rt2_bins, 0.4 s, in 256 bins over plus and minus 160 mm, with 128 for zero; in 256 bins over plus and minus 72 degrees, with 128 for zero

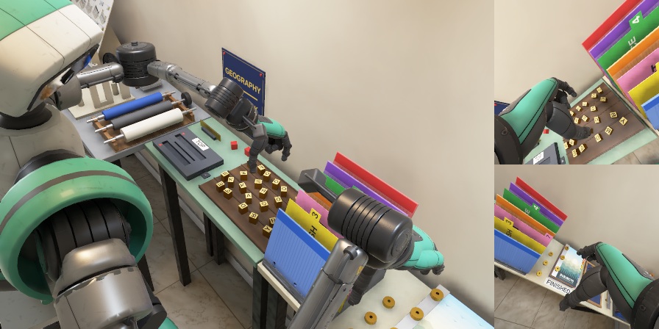R 380 -459 1093, 0 0 -100, 100 0 0, 96, tips 15 -12 123, 21 106 124, 4 106 125, -13 107 122, -28 104 102. L 479 -66 995, 0 0 -100, -100 7 0, 49, tips 15 -3 124, 15 -89 125, 6 -44 75, -10 -41 66, -21 -39 60. Base. Camera 24 -621 1585, 44 63 -64, 82 -58 0

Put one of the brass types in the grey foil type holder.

0 128 128 128 128 128 128 0 128 128 128 128 128 128 128 128 128 128 128 128 128 128 128 130 136 111 128 128 122 159 128 122 128 128 133 128 128 128 128 128 128 128 128 128 128 128 128 128
